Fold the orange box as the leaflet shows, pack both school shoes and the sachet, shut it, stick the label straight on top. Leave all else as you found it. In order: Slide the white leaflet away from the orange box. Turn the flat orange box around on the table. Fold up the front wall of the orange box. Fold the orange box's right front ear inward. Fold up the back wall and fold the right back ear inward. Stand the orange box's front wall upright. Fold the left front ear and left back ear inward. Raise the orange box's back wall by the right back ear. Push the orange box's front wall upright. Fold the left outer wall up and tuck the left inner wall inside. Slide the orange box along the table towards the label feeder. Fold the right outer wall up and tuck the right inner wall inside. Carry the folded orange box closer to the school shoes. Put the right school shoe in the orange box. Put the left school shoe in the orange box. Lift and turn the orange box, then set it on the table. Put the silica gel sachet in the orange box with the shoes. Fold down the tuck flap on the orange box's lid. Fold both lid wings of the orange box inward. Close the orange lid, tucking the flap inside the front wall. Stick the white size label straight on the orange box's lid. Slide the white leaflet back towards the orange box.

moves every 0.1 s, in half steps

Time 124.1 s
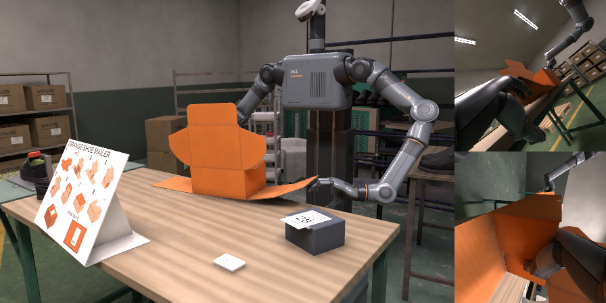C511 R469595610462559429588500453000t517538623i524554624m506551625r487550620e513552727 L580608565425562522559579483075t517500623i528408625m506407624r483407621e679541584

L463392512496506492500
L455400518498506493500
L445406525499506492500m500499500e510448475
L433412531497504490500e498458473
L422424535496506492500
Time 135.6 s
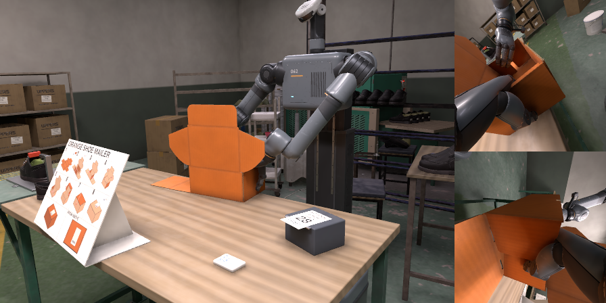C511 R470595610461559429588501452000t517538623i524554624m506551624r487549620e513553727 L523605584498600500585501447006t517464623i525442624m506441624r486438621e606499558

hold
Rt500514496i499491497m500493497 L504532498t501489497i500503499
Rt502521492i499487495m500491496r500498499 L504518498t502481493i499507497m500503499r500502499
R498502496t502522491i499486494m500491495 L501502498t503478491i499509496m500504498r500503499
R505502494500502500500 L505498494501504498500t503477490i499511496m500506498
R520502488500506500500 L515496481501506498500
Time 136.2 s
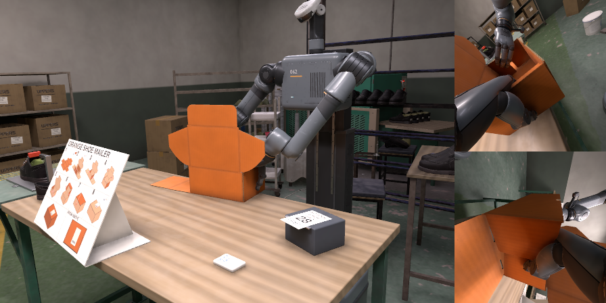C511 R470595609460559430587500451000t517539623i524554624m506551624r487549620e513553727 L523604583500600499584500446004t517462623i525442623m506441624r486441620e606498558

R553502471500510500500 L541496454500510500500
R581502454500514500500 L565496429502512501500
R592502447500514500500 L574498421503514500500i499512495m500506497
R591500449500514500500e562544475 L570500423503514500500
R585500452500514500500e577550466 L562500429502514501500
